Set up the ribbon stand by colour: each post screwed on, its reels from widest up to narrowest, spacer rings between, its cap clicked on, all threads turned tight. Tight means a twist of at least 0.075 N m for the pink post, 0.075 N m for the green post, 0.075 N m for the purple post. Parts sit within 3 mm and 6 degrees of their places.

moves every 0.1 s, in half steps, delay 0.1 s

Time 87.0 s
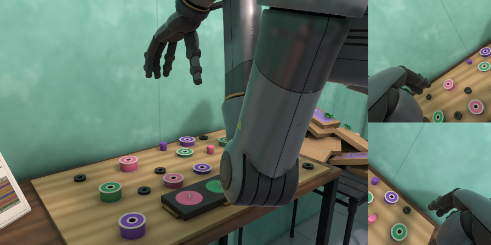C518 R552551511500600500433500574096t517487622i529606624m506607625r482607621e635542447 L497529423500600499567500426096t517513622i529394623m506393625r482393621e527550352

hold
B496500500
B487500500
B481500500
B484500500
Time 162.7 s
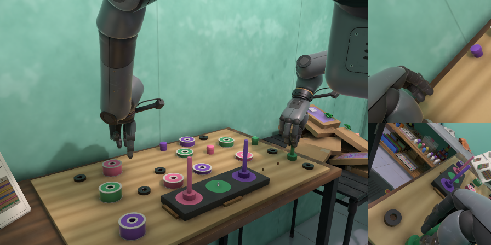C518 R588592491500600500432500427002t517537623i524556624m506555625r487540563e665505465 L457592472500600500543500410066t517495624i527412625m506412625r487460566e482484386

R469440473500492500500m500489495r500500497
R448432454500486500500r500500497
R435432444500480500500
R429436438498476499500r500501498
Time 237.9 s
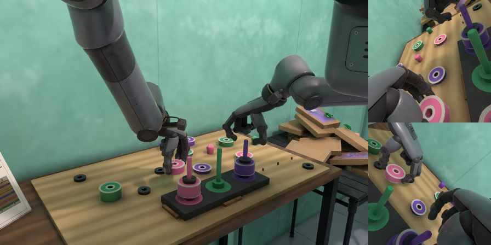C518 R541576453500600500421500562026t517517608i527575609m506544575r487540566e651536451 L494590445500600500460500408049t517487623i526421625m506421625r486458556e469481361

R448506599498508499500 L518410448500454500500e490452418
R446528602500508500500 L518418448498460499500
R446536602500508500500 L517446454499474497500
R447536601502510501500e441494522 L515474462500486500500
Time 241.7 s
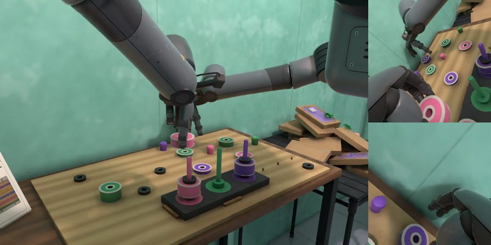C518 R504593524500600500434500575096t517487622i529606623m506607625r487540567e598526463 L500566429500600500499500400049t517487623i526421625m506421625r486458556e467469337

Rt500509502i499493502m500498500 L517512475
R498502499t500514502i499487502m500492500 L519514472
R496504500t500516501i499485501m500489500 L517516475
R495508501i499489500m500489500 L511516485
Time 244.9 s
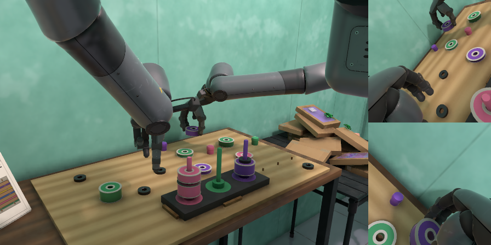C518 R508589512500600501427499569049t516513624i526578625m506580624r487541558e611532463 L479580426501600500530499404066t517495623i527412625m506412625r487460566e466479333

R548446405498470499500 L397542514500456500500
R548448405498470499500 L417536512500470500500
R548446405498470499500 L441526510502484501500
R550448404498470499500 L468514503
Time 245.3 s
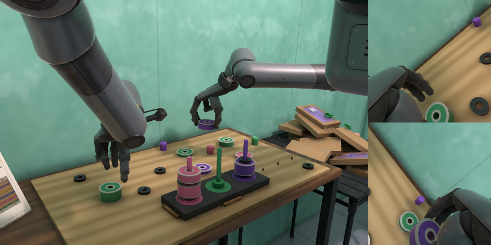C518 R519576491500600501414499552049t516513624i526578625m506580624r487542557e629532463 L457589429501600500557499418066t517495623i527412625m506412625r487460566e466486338

R550450402498470499500 L490504501501498503500
R550462402498474499500 L500500500
R550478402498478499500e551490492
R540494419498486499500
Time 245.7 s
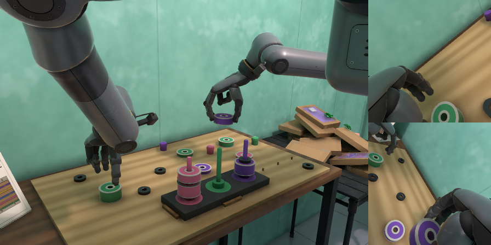C518 R530566470499600501405499533049t516513624i526578625m506580624r487542557e643529461 L453591430500600500560500420066t517495623i527412625m506412625r487460566e466488339

R529506443498492499500
R516508468
hold
R500502500498500499500
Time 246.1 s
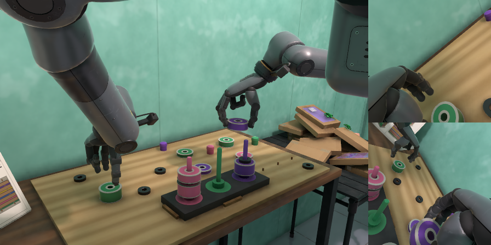C518 R537566457499600501403499526049t516513624i526578625m506580624r487542557e650529459 L453591430500600500560500420066t517495623i527412625m506412625r487460566e466488339

hold
R500500500
R509506489
R518512476
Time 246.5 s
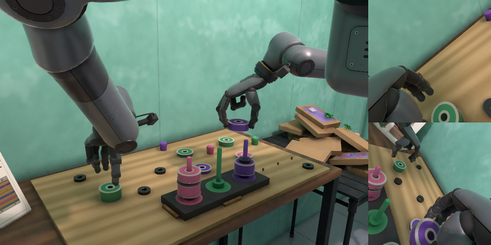C518 R537566457500600500403500526049t516513624i526578625m506580624r487542557e650529459 L453591430500600500560500420066t517495623i527412625m506412625r487460566e466488339

R522516474
R520516477
R513518485
R505518491
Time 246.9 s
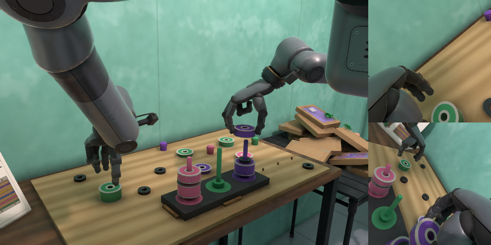C518 R541569452500600500403500526049t516513624i526578625m506580624r487542557e654530455 L453591429500600500560500420066t517495623i527412625m506412625r487460566e466488339

R501516498 L501512503
R499514502 L502526508t500497500i500501500m500502500e502512517
R499514502 L504538509t500494500i500505500m500505500e504524521
R500516500t502514498r500501499 L502542508
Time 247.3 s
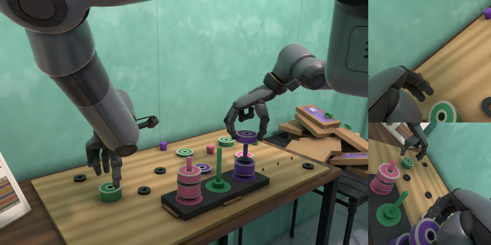C518 R542573451500600500403500526049t516513624i526578625m506580624r487542557e655531454 L453594430500600500560500420066t517495623i527412625m506412625r487460566e467489340

R500532500 L502540501t500495500i500505500m500505500
R500552500 L502528501t500495500i500505500m500505500
R501554498 L500514500i500505500m500505500
R500544500t501512499i500494500 Lt500501500i500505500m500501500
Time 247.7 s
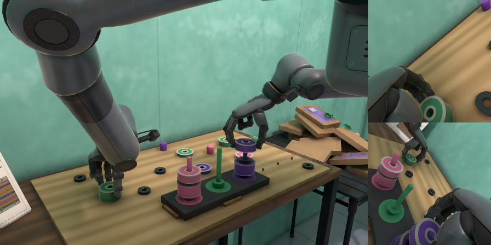C518 R542580451500600500403500526049t517514623i526578625m506580624r486543556e655533452 L454602431500600500560500420053t517488623i527418625m506418625r487460566e468496343

R500524500t501505500i500497500m500498500 Lt500497500i500501500m500501500
Rt500499500i500501500m500501500 Lt501491500i500502500m500503499r500500498
Rt500499500 Lt501485499i500504500m500506499r500500497
Rt500498500i500502500m500502500 Li500505500
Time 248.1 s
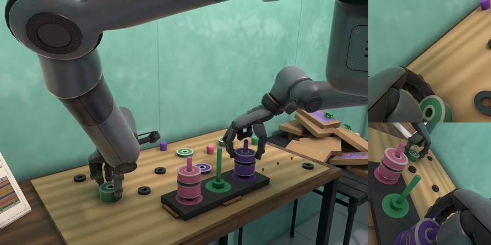C518 R542586451500600500403500526050t517513624i526579625m506580624r486543556e655534450 L454602431500600500560500420051t517488624i527420625m506419625r487460566e468496343

Rt500498500i500502500m500502500 Lt501487498i499508499m500508498r500500497
Rt500496500i500505500m500505500r500500501 Lr500500497
Rt500493500i501508500m500507500r500499504
R500498500t500495500m500505500r500499505 Lt501486499m500507499r500500497
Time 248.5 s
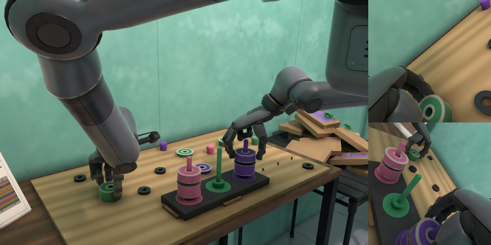C518 R542586451500600500403500526056t517510624i527582625m506583624r486543556e655534450 L454602431500600500560500420049t517486623i527420625m506420624r487460562e468496343

Rr500499505
R500498500i500501500r500499505
R500482500r500499505 L503484499r500499498
R502462501r500499504 L507464500
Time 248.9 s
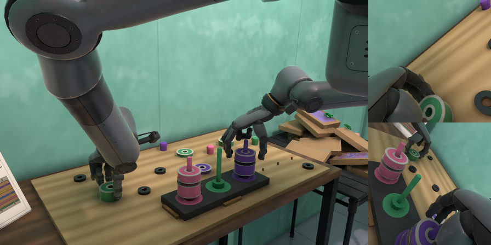C518 R542586451500600500403500526066t517505624i527588625m506588624r487542563e655534450 L454602431500600500560500420049t517487624i527421625m506420624r487460559e468496343

R511440509500502500500 L528446504500504500500
R525428521501506498500 L553434508500508500500r500499499e492454493
R545456542500514500500 L575432511500512500500e494454499
R565500563500522500500 L585438512498516499500e496462502
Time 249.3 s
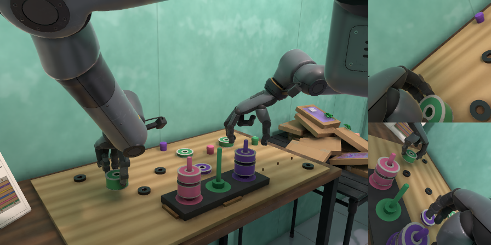C518 R544574453500600500404500528067t517505624i527588625m506588624r487541566e658530453 L460591432500600501557500418049t517487624i527421625m506420624r487458558e467489341

R577530567500528500500 L590444513498518499500e498468508
R581542563500534500500 L591444513500520500500e498468511
R586546554500536500500 L590444513500520500500
R590542545501536498500 L590444513500520500500
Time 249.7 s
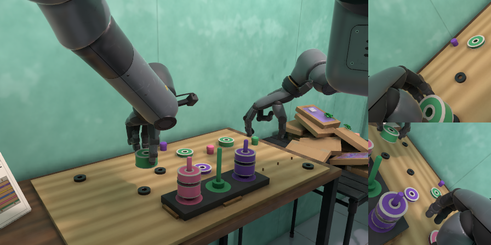C518 R560578467500600500412500547067t517505624i527588625m506588624r487541566e671522447 L479578435500600500546500411049t517487624i527421625m506420624r487458557e466481342

R595542536501536498500e551482444 L591446513500520500500
R598540531502534501500e545482438 L591448513498518499500e503474532
R598538526503530499500e541480436 L593460514498516499500e506482542
R595534520501526498500 L593476514500514500500e508494551
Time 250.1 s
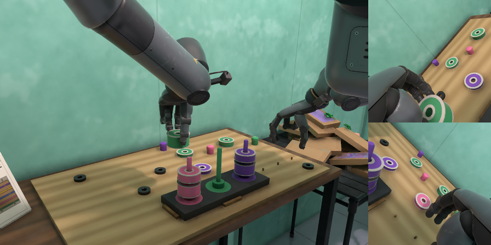C518 R580587475500600500427500569067t517505624i527588625m506588624r487541566e683518435 L499566438500600500533500406049t517487624i527421625m506420624r487458557e466476346

R575528513500518500500 L576494512500510500500e510512547
R552518507500508500500 L553506508e505516535
R529510503 L527506506
hold
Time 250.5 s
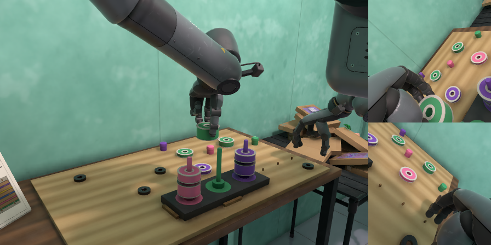C518 R597593479499600500437500578067t517505624i527588625m506588624r487541566e689513424 L516564441500600500526500403049t517487624i527421625m506420624r487458557e468477356

L500500500
hold
hold
hold
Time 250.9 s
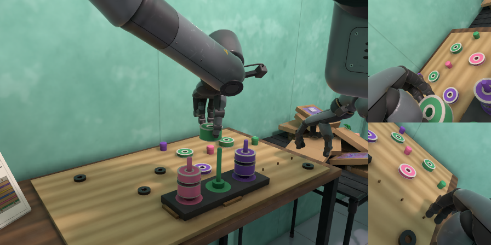C518 R598593479500600500437500578067t517505624i527588625m506588624r487541566e689513424 L517564441500600500526500403049t517487624i527421625m506420624r487458557e468477357

hold
Rt500497500i500504500m500491498
Rt500491500i501510500m500474487
Rt500485499i501513499m500459466
Rt500486498i501512498m500467460
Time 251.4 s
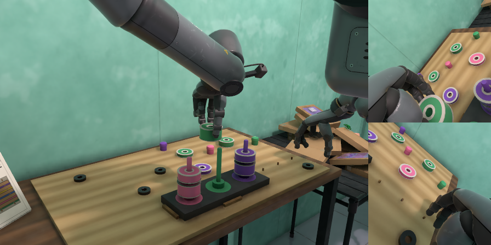C518 R598593479500600500437500578067t517499624i528596625m506569616r487541566e689513424 L517564441500600500526500403049t517487624i527421625m506420624r487458557e468477357

Rt500491498i501507499m500483469
hold
Ri500501500m500498493
Rm500500495
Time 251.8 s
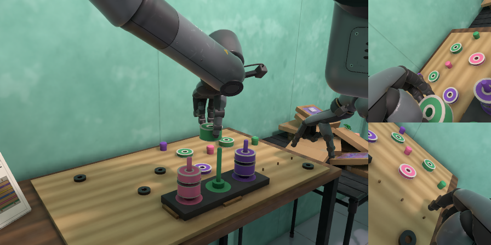C518 R598593479500600500437500578070t517488622i529605624m506544579r487541566e689513424 L517564441500600500526500403049t517487624i527421625m506420624r487458557e468477357

hold
hold
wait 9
Rt500510502i499493501 L512506491
R498502499t500515502i499487502 L523512481
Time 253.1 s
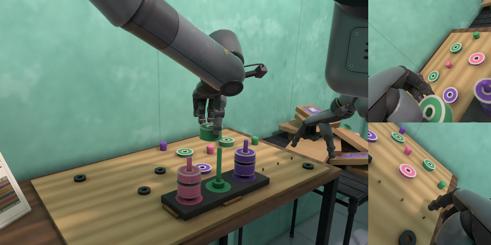C518 R598593479500600500437500578070t517487622i529605624m506544575r487541566e689513424 L517564441500600500526500403049t517487624i527421625m506420624r487458557e468477357

R498506499t500517497i498485498 L525514480
R498506499t501513492i499487494 L523514483
R497506498t500512486i499489489 L515516490
R497506498t500511488i499489487 L505514496
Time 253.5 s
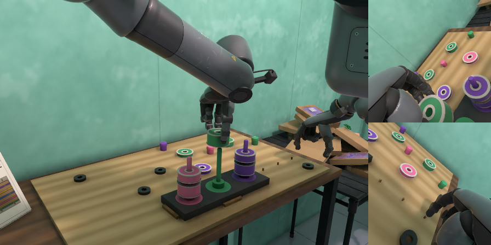C518 R598594479500600500437500578043t517506620i527588622m506544575r487541566e689514424 L522567438500600500526500403049t517487624i527421625m506420624r487458557e468481357

R498506499t500503499i500499499 L500514500
R498506499t501504500i500496499m500500498r500500498 L499514502
R498508499t500502497i500497496m500499500r500499500 L500514500
R498508499t500502495i500497493m500500501r500500501 L498518499
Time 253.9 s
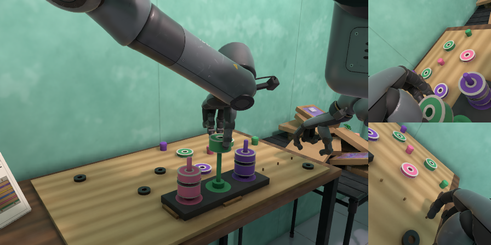C518 R597596478500600500437500578031t517514612i527580615m506544575r487541566e688515423 L523571437500600500526500403049t517487624i527421625m506420624r487458557e468484358

R498508499t500501497i500499496m500500501 L498538499e505522507
R497510498t500503499i500497499r500501500 L500558500e507534511
R497510498t500501500i500499500r500499500 L502572501e510548510
R498510499r500499500 L500576500e512552507
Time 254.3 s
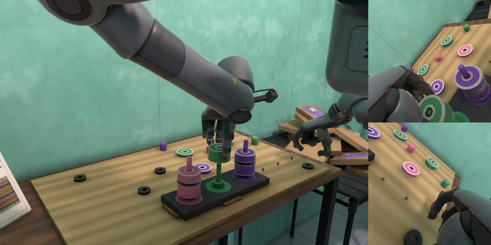C518 R597598478500600500437500578026t517517608i527576609m506544575r487541567e687517423 L522579437500600500526500403049t517487624i527421625m506420624r487458557e469489359

R498510499t500499500 L500562500e511544504
R498512499 L500542500t500489499i500505500m500505500r500499499e508530502
R499512497 L500520500t500496500i500502500m500502500r500499500e504516500
R499516497 Lt500501500i500499500m500499500r500501500e499502497
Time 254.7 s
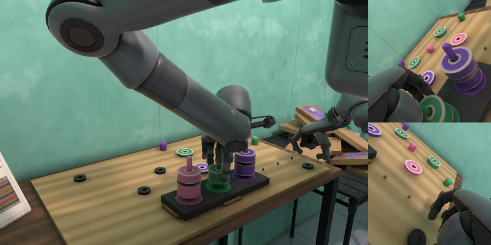C518 R596600478500600500437500578025t517518608i527575609m506544575r487540567e687518422 L523592437500600500526500403049t517487624i527420625m506420625r486458557e472498361

R498528499 Lt500501500i500499500r500501501
R500538500t500503500i500497500 Lt500502500i500498500m500498500
R500536500t500505500i500495500 Lt500502500i500498500m500498500
R500528500 Lt501506500i501495500m500494500r500500501
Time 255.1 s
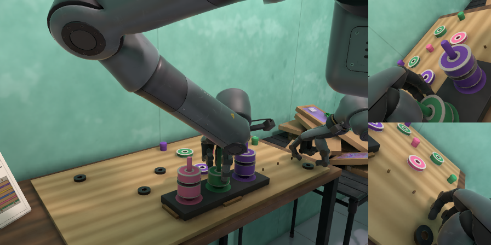C518 R596606478500600500437500578025t517518608i527575609m506544575r487540567e685522421 L522593437500600500526500403053t516489624i527419625m506418625r487458557e472499361

R500516500t500503500i500495500 Lt501506500i501493500m500494500r500501505
Rt500502500i500495500 Lr500501505
Lt500502500r500501506
Rt500499500i500500501 Lr500501505
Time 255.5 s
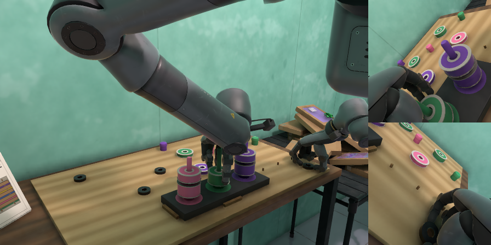C518 R596609478500600500437500578018t517522607i526569608m506544575r487540567e683524420 L523593437500600500526500403065t517494624i527412625m506412625r487459561e472499361

Rt501501500i500499500m500500499r500501499
Rt501504499i500496498m500500497r500500497 Lr500500502
Rt501507499i500494498
Rm500500497r500500497
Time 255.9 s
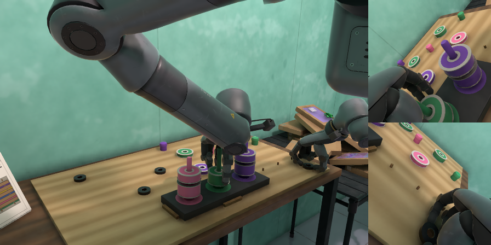C518 R596609478500600500437500578016t517523607i526567608m506544574r487540566e683524420 L523593437500600500526500403067t517495624i527411625m506412625r487460566e472499361

R500500500t500507499i499493498m500500497r500500497 L500496500
R497480501m500500497r500500497 L500476500
R488456500i499492498m500500497r500500497 L500450500
R457434494500496500500t502506498m500500497r500500497 L500420500e485442494
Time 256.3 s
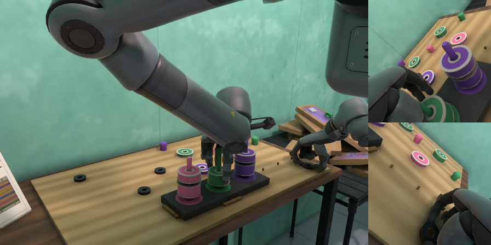C518 R596608478500600500437500578015t516524607i526567608m506544570r487540562e684523420 L523591437500600500526500403067t517495624i527411625m506412625r487460567e471497360

R428426489500490500500 L494400499e486426492
R408430488500484500500m500500497r500501498 L469408498e483422469
R399436488500482500500 L437432501500502500500
R397438482500482500500 L407470502500504500500
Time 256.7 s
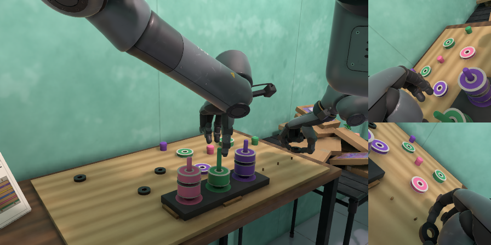C518 R582593476500600500432500573014t517524607i526567609m506544567r487540559e681523429 L520572437500600500526500403067t517495624i527411625m506412625r487460567e468483356

R399438474500480500500i499492496m500501498r500501499 L390504499498506499500
R404436463500478500500e440524560 L383518499498506499500
R410436455500480500500 L384522500500504500500e499484469
R415446447498484499500r500501499 L393534501500504500500
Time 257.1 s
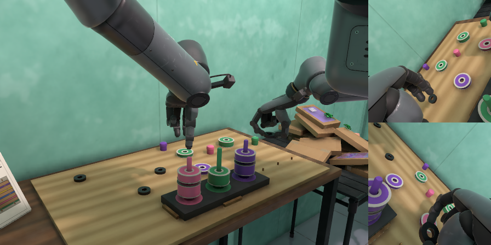C518 R560579470500600501422500562015t517524607i526567609m506545564r487542557e669529442 L497570437500600500522500402067t517495624i527411625m506412625r487460567e466476344

R419460440497486501500 L404550502500506500500
R436484447499490502500 L426574501
R458504460 L449590501502504501500
R481508477 L469580498
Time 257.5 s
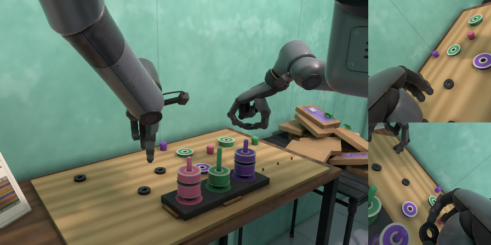C518 R543571458500600500416500554015t517524607i526567609m506545564r486543557e653537448 L476581437501600499518499402067t517495624i527411625m506412625r487460567e466479343

L482556499
L495528501
hold
hold
